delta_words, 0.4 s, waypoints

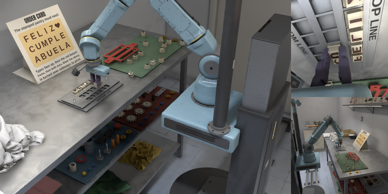R -236 851 1435, 0 100 0, -84 0 54, 17. Base. Camera 1739, -1 55 84, 100 1 0

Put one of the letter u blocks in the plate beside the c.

R down 5 ccw 1 close 7 B500500500
